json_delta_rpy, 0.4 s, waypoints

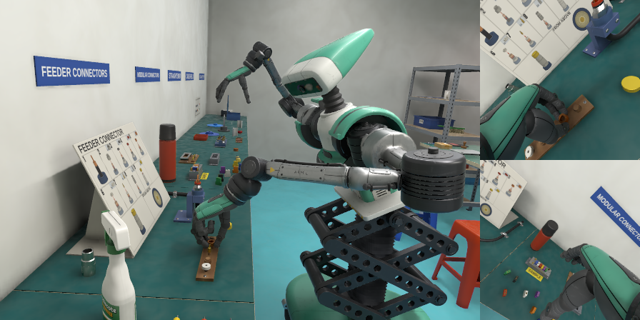R 465 -305 988, 0 1 -100, 100 0 0, 96, tips 15 -12 123, 21 106 124, 4 106 125, -13 107 122, -28 104 102. L 529 303 689, 0 1 -100, -97 25 0, 10, tips 15 -33 124, 24 -59 125, 6 -57 126, -10 -41 59, -21 -40 54. Camera 519 1041 1075, -7 -97 -24, -100 6 5

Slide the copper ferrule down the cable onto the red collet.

{"right": {"position": {"x": 0.0, "y": 0.1, "z": 0.0}}, "left": {"position": {"x": 1.0, "y": -7.9, "z": 32.3}, "grip": 0.00, "thumb": {"thumb_x": 1.0, "thumb_y": -12.0, "thumb_z": -4.0}, "index": {"index_x": -2.0, "index_y": 6.9, "index_z": -1.9}, "middle": {"middle_x": -0.5, "middle_y": 5.6, "middle_z": -2.0}, "ring": {"ring_x": 0.0, "ring_y": -1.0, "ring_z": -3.0}, "little": {"little_x": -0.3, "little_y": -1.0, "little_z": -2.8}}}
